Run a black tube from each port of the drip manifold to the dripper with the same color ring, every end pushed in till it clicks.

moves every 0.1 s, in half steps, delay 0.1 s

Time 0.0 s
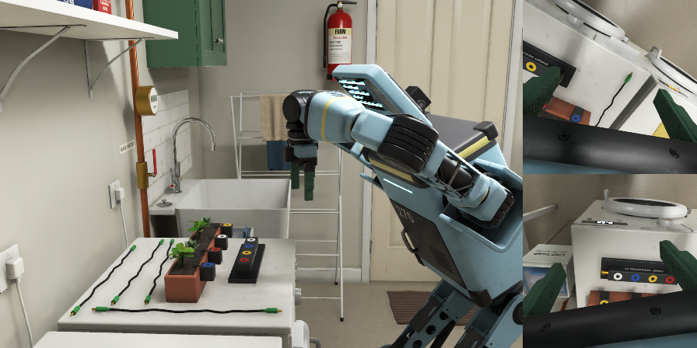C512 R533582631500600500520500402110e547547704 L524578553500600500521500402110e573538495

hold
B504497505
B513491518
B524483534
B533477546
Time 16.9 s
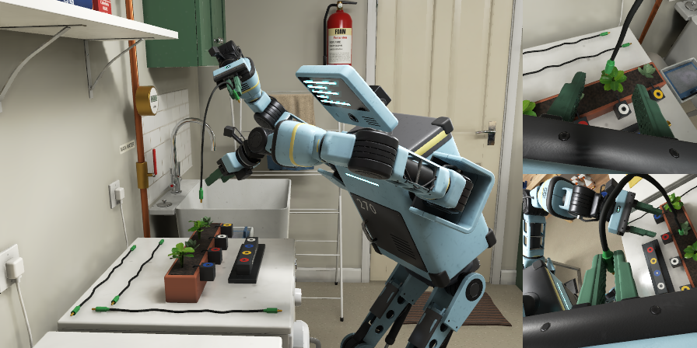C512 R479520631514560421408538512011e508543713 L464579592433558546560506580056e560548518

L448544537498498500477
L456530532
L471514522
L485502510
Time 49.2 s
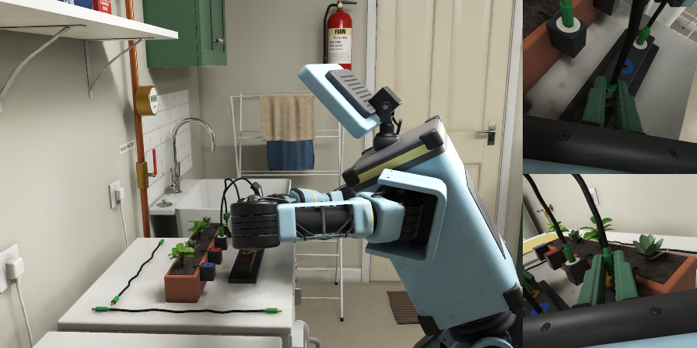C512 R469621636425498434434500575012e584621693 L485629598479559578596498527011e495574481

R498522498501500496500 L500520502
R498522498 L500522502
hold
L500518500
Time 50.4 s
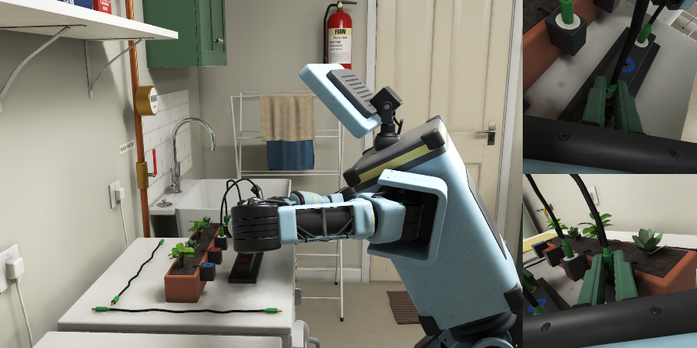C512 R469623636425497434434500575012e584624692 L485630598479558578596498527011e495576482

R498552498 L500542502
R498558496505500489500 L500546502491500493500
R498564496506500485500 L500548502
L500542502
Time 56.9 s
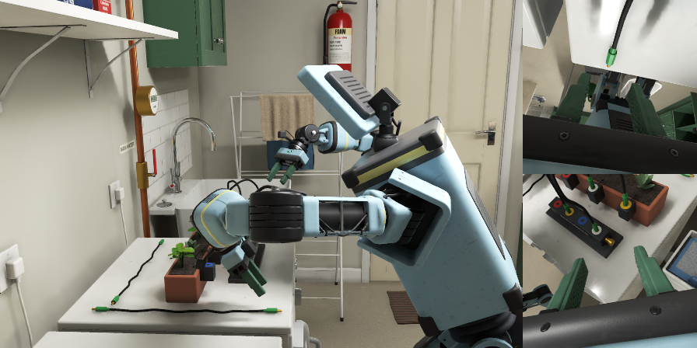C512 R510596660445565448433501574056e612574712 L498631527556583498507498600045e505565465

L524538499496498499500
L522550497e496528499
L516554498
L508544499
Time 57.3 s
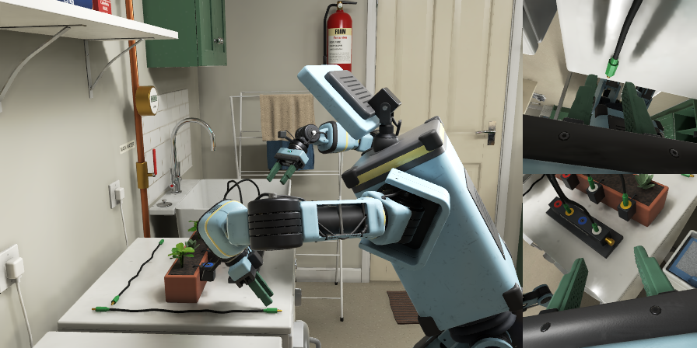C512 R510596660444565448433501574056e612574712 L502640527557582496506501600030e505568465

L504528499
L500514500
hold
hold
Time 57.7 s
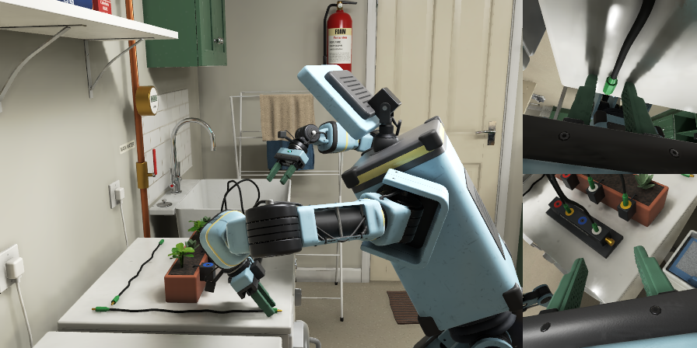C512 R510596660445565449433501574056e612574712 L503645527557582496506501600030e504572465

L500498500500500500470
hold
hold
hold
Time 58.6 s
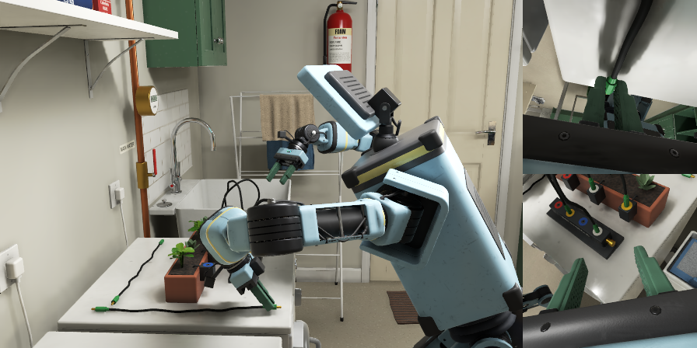C512 R509595658445565448433501574056e612574712 L502641527555583498507498600011e504571464

R488484457 L454402516521508521500
R485482449502498500500 L436402522526510527500e517468488
R483480444e459474491 L423412526530512530500e512468496
R482480440 L415422531532514532500
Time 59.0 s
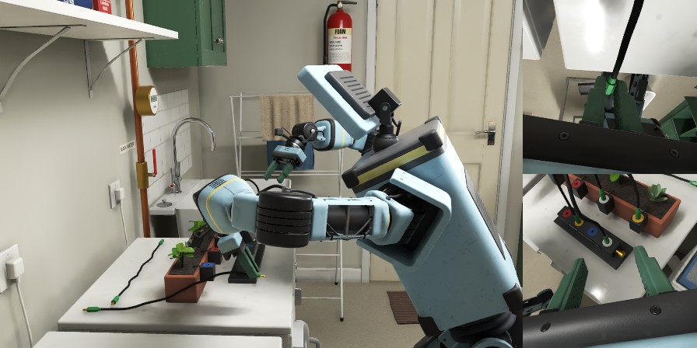C512 R506592648445566449432500573056e605572711 L491620531540591509515483597011e508565460

R482480440 L415428531533514534500
R482480440500498500500 L415432529531514534500
R482480440 L417434527529514535500
R482480440 L424432524525516535500
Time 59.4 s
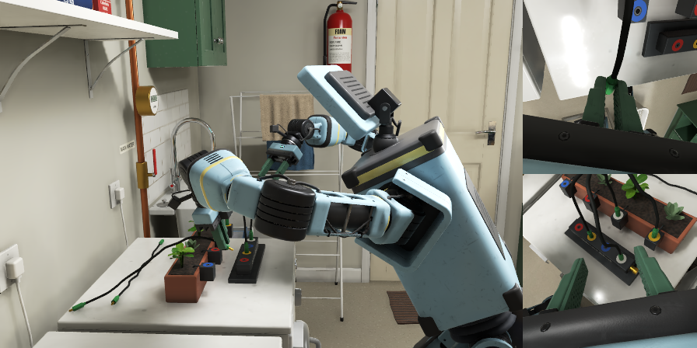C512 R502587635445566448431500573056e595566708 L472604537519594528532467589011e509561461

R482480440e452470476 L434428517521520538500e503482506
R482480440500498500500e454468472 L441424512517522540500e504478503
R480482440 L447420509515522540500
R480482440 L452418506513524539500
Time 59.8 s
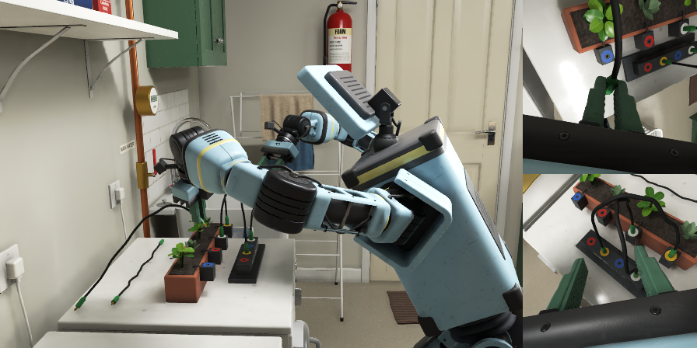C512 R498583621446566448431500572056e584560703 L458587541497591541555467577011e509557463

R480482438 L456418504511524539500
R480484440500498500500 L462416503507524541500
R482484440 L466416500505524542500
R480484440 L468416500505524540500
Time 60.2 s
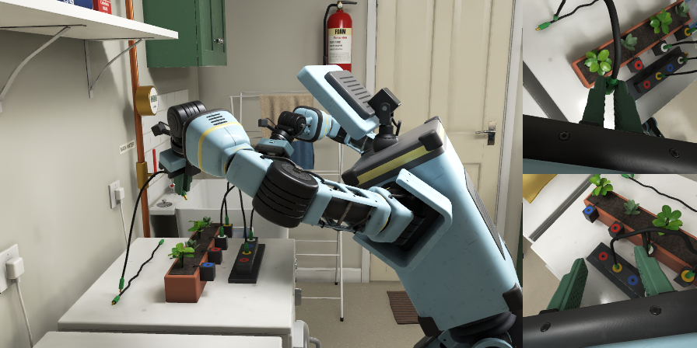C512 R493579608447566448430500572056e574555695 L449569542479584550576482562011e509554464

R478486438500500500500e460472455 L469416498505524540500
R478488438 L471414496503524542500
R478488438500498500500 L473414495503524542500
R476492441 L475414497501524540500e492496515
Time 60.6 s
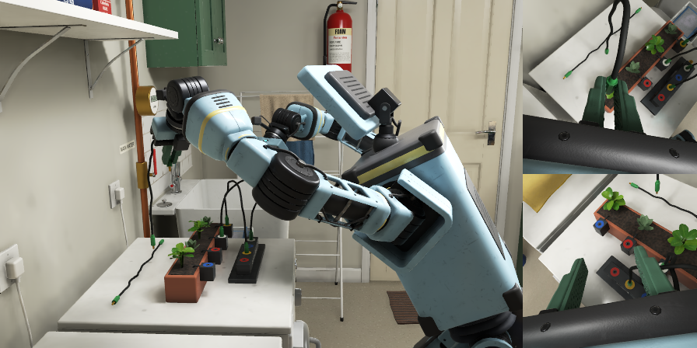C512 R488576594447567448430500571056e564550685 L442550541465574557588506546011e510551465

R476496443 L477414497501524540500e492498515
R477500449 L479416495501524540500
R478502456 L483418494501522540500
R484508468 L487432494500518534500
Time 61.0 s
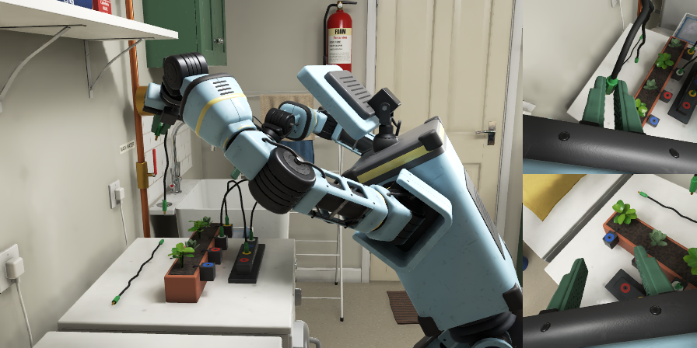C512 R483575582447567447429500571056e556548675 L437531540455561565589534530011e508549469

R487510479 L492450497499514524500
R491506489 L494472499500506512500
L498492500501502504500
L500498500
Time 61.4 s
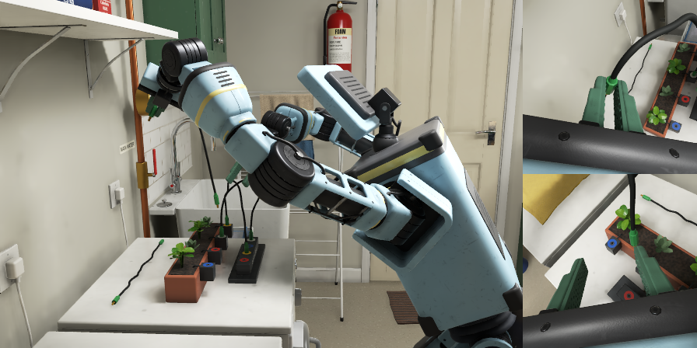C512 R480577578447566447429500571056e553548670 L435522539452554569585547523011e508546471

hold
hold
hold
hold
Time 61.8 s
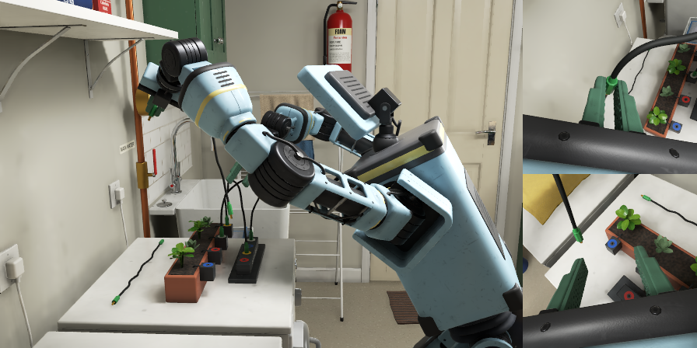C512 R480577578447566447429500571056e553548670 L436522539452554569585547522011e508546471

R502500502
hold
hold
hold
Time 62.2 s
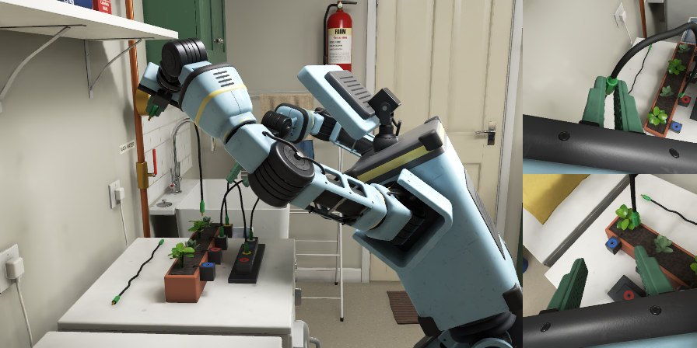C512 R481577578447566447429500571056e553548670 L436522539452554569585547522011e508546471

hold
hold
hold
hold
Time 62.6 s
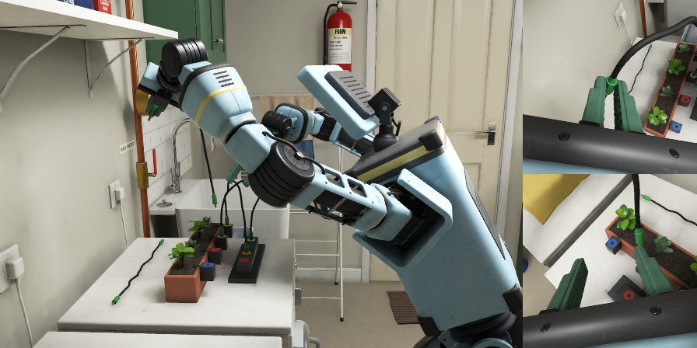C512 R481577578447566447429500571056e553548670 L436522539452554569585547522011e508546471

hold
hold
hold
hold
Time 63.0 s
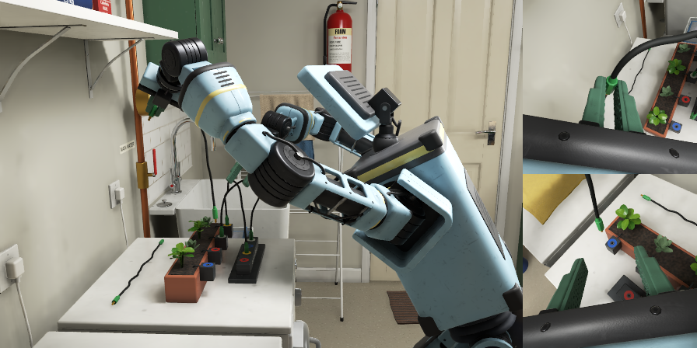C512 R481577578447566447429500571056e553548670 L436522539452554569585547522011e508546471

hold
hold
hold
hold
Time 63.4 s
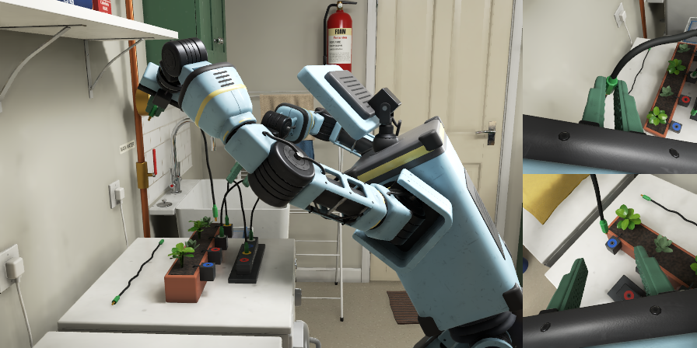C512 R481577578447566447429500571056e553548670 L436522539452554569585547522011e508546471

hold
hold
hold
hold
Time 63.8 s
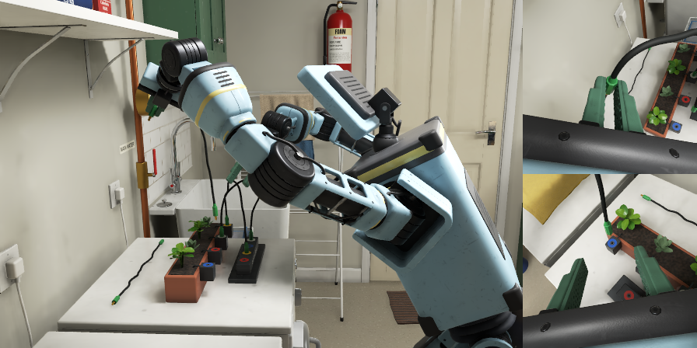C512 R481577578447566447429500571056e553548670 L436522539452554569585547522011e508546471

hold
hold
hold
hold
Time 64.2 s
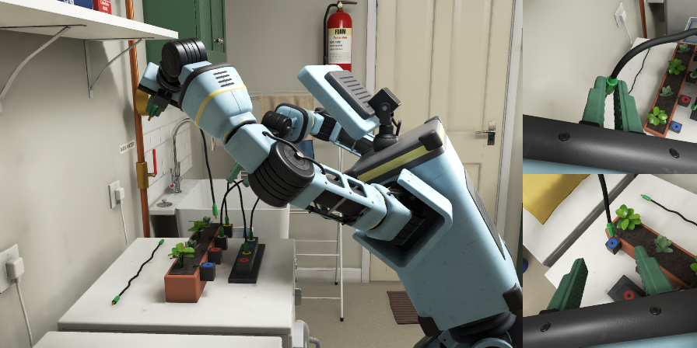C512 R481577578447566447429500571056e553548670 L436522539452554569585547522011e508546471

hold
hold
hold
hold
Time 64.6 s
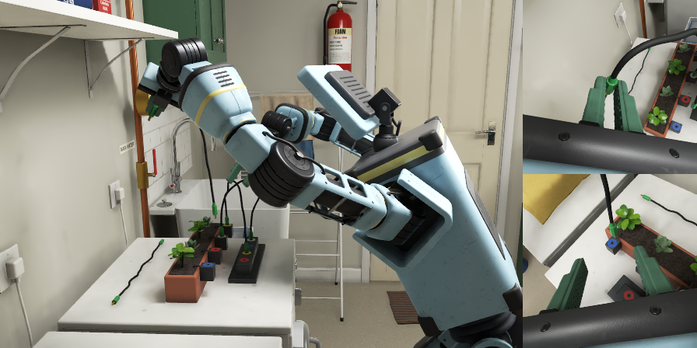C512 R481577578447566447429500571056e553548670 L436522539452554569585547522011e508546471

hold
hold
hold
hold
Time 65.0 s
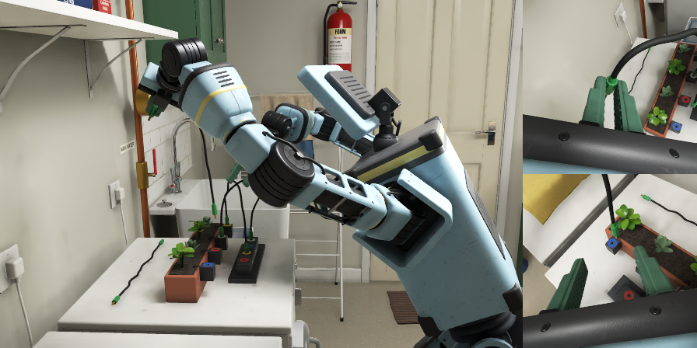C512 R481577578447566447429500571056e553548670 L436522539452554569585547522011e508546471

hold
hold
hold
hold
R485516494
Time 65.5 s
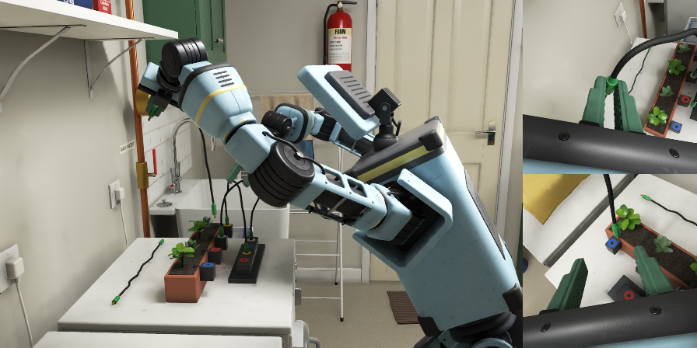C512 R481577578447566447429500571056e553548670 L436522539452554569585547522011e508546471

R472534486502498498500
R458550475
R449556468
R451546464502500500500e468524452
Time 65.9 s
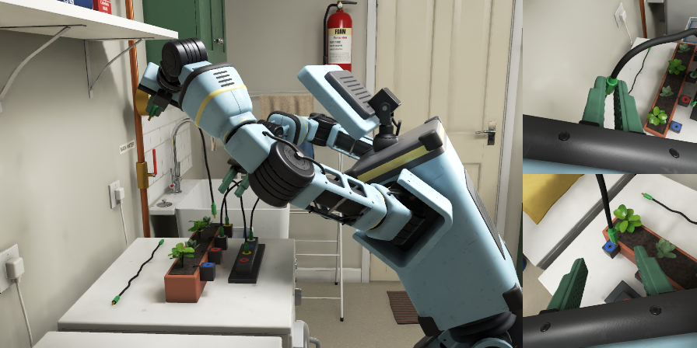C512 R474585574449568447429500570056e549552666 L436522539452554569585547522011e508546471

R459530465502500500477e476514455
R470516472500500500500e481510462
R479510481
R491504489
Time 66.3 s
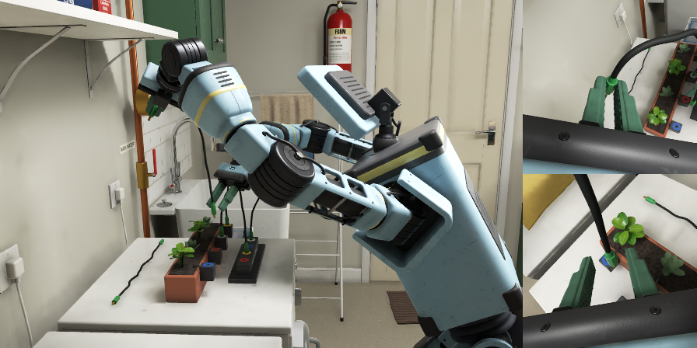C512 R465591568449568448428500570032e543556657 L436522539452554569585547522011e508546471

hold
hold
hold
R500500500500500500468
hold
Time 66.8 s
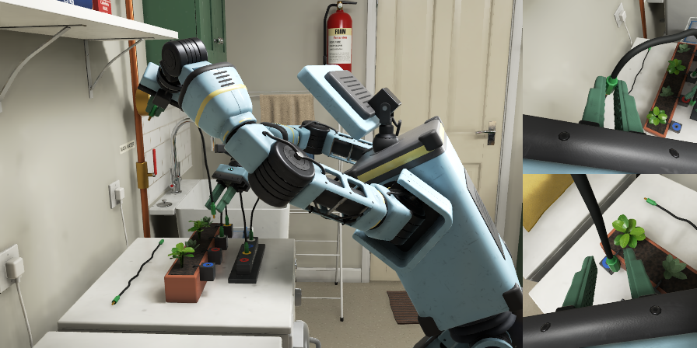C512 R465592567449568448429500570033e542557655 L436522539452554569585547522011e508546471

hold
hold
hold
hold
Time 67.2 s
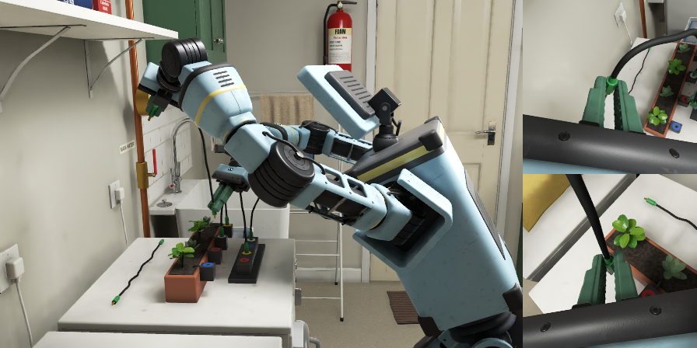C512 R465592567449568448429500570011e542557655 L436522539452554569585547522011e508546471

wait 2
R504506501500504502500 L507526507503494496500
R510516503500510502500 L514554514507490491500
R515524504498514502500 L521578519509486489500
R519528506498518502500 L527592523510484485500
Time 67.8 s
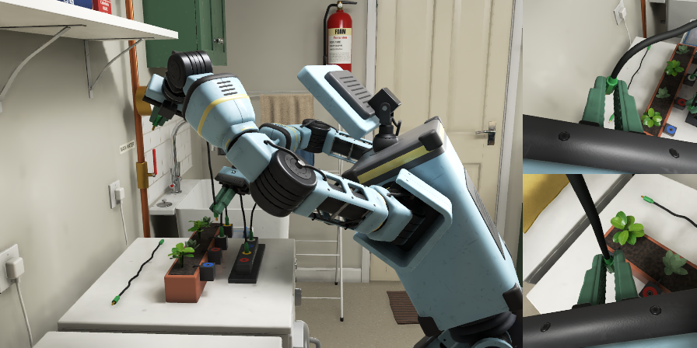C512 R466594567445567450432499573011e542556656 L438530541450554568586543529011e509550468

R521532507498522502500 L530602526510482483500
R525536507498524502500 L530604528510482485500e517538461
R527538509498524502500 L530604528512482484500e518530467
R527538509498524502500 L530602528512482482500
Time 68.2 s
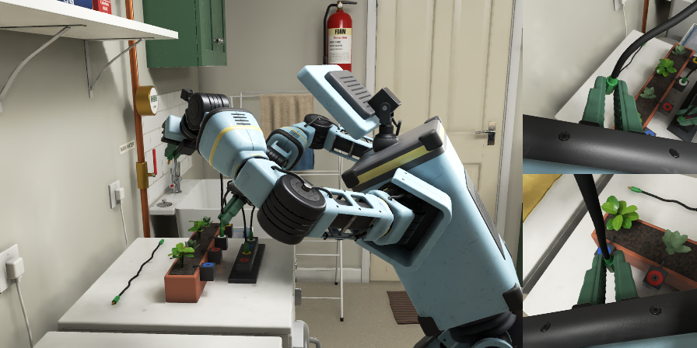C512 R471601568436565459445499584011e544552657 L444552547447554565585530543011e512560458

R527536509498526500500e497502494 L530604528510484483500
R529536508498526502500 L530604528510484485500
R533532508498526502500 L532602530510484485500
R536532509498526502500 L532602530510484487500
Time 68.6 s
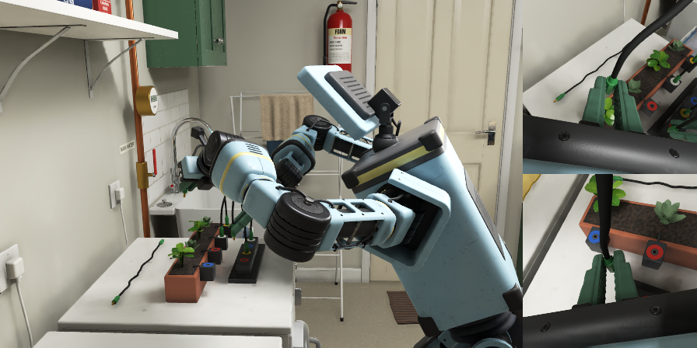C512 R478609570428563471462499592011e544553656 L451575553446556563581516556011e514566454

R534536510498524502500 L532602530508484487500
R531546508498520502500 L532602530508486487500e489524507
R523548505500514502500 L528602527507488489500e487522508
R513544504500508500500e493512491 L521598521505490491500e487526510
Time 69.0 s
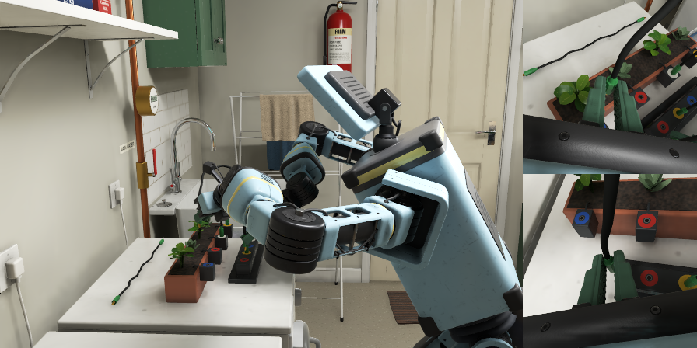C512 R485618572423561482478500597011e541558654 L458598560444557561575504565011e513572454

R506536501500504500500e493518491 L514582512505494493500e491528509
R502528500 L507562505502496498500e495524505
R500516500 L502532502500498500500
hold
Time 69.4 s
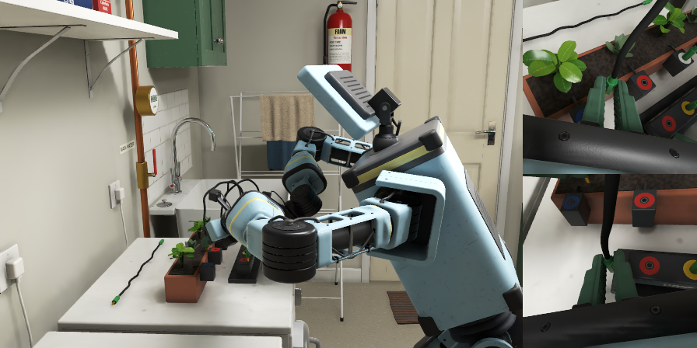C512 R486625572422561484480500598011e539562652 L460614563444557559573500569011e510578455

hold
hold
L500500500
hold
R497500510 L504500514
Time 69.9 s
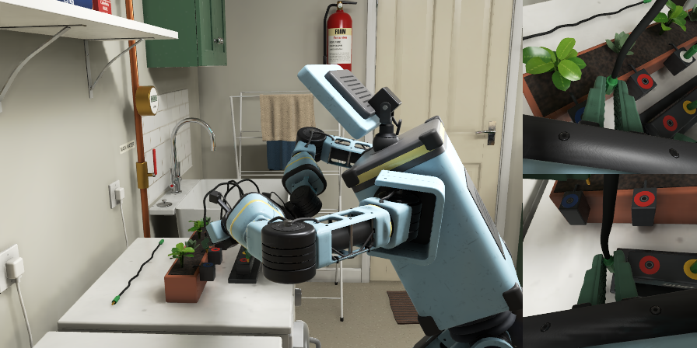C512 R486625572422561484480500598011e539563652 L460614563444557559573500569011e510578456

R493500525 L507500537502500500500
R489500540498500502500 L512502563
R486498550 L516502579502500502500e452500569
R488502544498502502500 L515508571e460502562
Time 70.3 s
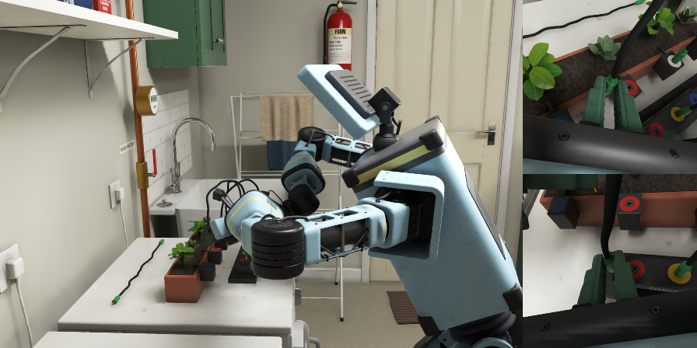C512 R484625579422560484480500598011e541563656 L462615573444557560573499569011e505579462

R491510525 L510516543e477510537
R495514509 L504518518e490512515
R498514502 L501516504e497508504
R500510500 L500512500e500506500
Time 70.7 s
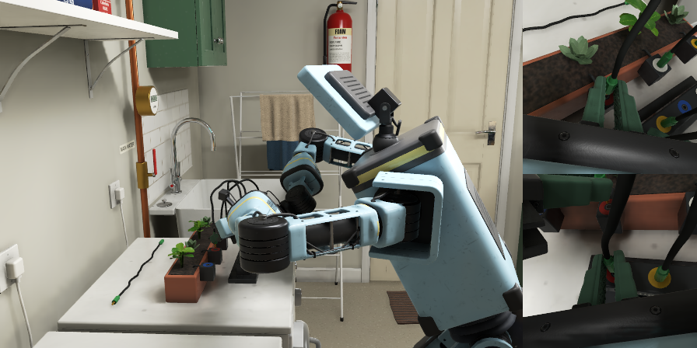C512 R483627584421560484481501598011e542565662 L464618581443556560573500569011e499580471

R500510500 L500512500e500506500
R500514500 L500514500e499504504
R500514500 L500514500
R500516500500500498500 L498516500500500498500
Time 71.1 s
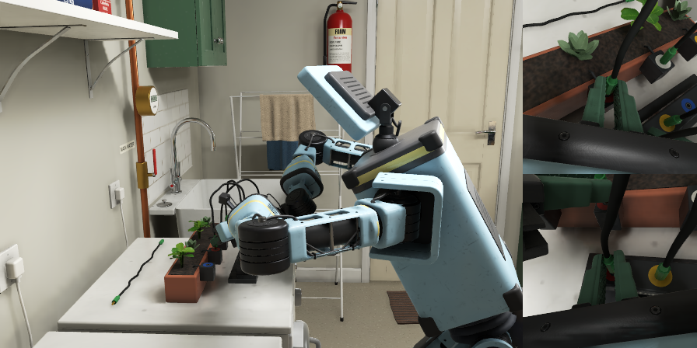C512 R483629584421559484481501598011e542567662 L464620581443555560573500569011e499581471

R500520500 L498520500498500496500
R500518500 L498520500
hold
R500516500501498494500
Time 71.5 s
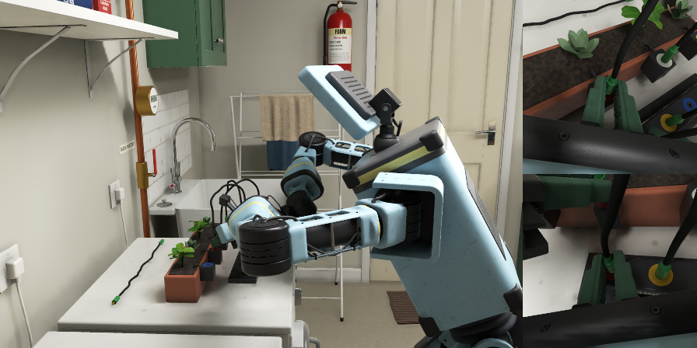C512 R483630584420558484481501598011e542568662 L464621581443555561573500569011e499582471

hold
hold
R500522500499500494500 L498524500497500494500
R500528500e497502494 L498530500495500493500
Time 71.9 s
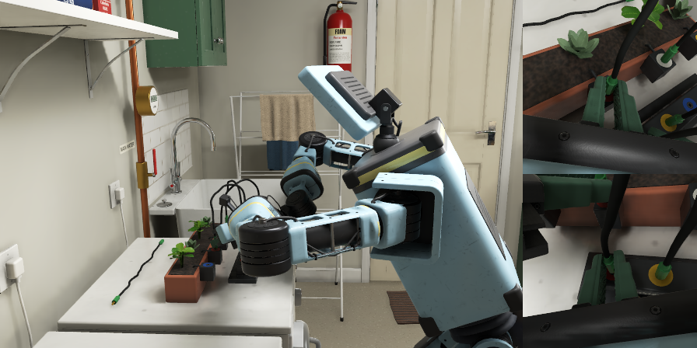C512 R483630584421559484481500598011e542568662 L464621581443555561573500569011e499582471

R500532500501500492500e494506489 L498536500
R498536498503500490500 L498544500495500491500
R498538498501500490500 L498546500495500491500
R498538500 L498546500493500489500
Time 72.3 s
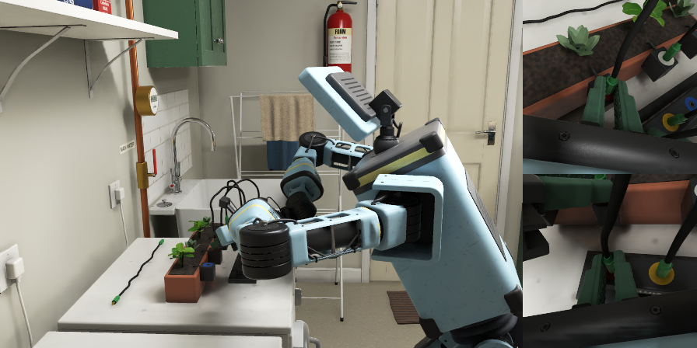C512 R483631584421559485481500598011e542568661 L464622581443555561573499569011e499584471

R498540500500498488500 L498548500
hold
hold
R498526500501500492500 L498534500493500491500
